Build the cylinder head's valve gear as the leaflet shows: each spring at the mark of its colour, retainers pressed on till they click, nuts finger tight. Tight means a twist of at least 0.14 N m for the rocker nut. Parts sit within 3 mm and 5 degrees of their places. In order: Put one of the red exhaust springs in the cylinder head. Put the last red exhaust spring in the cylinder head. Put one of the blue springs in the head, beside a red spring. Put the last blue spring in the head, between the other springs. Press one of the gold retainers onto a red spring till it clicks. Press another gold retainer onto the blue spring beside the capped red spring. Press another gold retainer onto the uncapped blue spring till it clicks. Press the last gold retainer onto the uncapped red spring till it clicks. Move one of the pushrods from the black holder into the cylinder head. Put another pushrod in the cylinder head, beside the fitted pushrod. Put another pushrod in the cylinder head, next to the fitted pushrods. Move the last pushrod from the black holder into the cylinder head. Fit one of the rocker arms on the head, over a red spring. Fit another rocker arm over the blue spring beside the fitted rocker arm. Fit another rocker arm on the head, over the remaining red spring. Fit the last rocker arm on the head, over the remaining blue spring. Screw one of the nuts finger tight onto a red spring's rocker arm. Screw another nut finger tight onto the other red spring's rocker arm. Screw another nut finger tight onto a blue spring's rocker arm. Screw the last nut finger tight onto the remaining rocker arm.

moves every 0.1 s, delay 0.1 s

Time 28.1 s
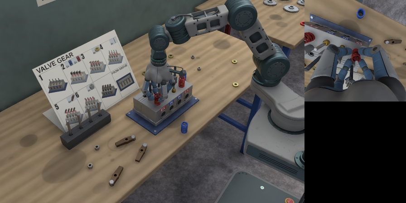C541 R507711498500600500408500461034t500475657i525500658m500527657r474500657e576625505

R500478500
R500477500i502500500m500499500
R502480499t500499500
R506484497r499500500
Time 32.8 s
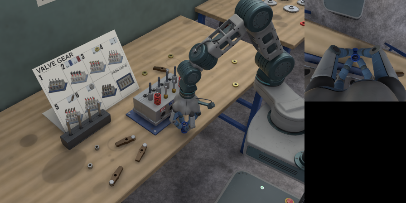C541 R534736482500600500408500461024t500478657i522500657m500521657r479500657e586623499

R499482501
R497469505
R494458509
R490452514
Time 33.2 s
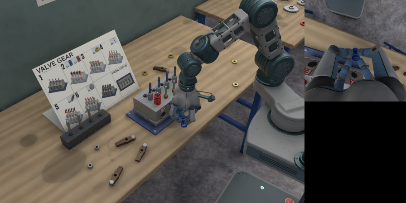C541 R533723484499600500408499461024t500478656i522500657m500521657r479500657e592619501

R487452517
R484453521
R482455525
R479461528
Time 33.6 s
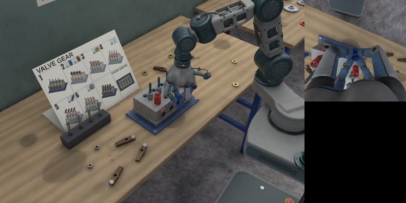C541 R526702492500600500408499461024t500478656i522500657m500521657r479500657e595617505

R477469530
R478480529
R481491526
R487500518
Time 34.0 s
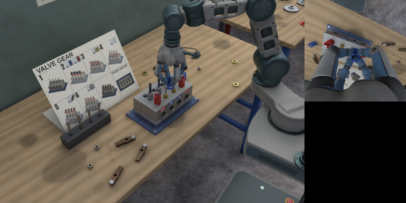C541 R518693503500600500408500461024t500479656i522500657m500521657r479500657e591618507

R493505510
R497505504
hold
hold
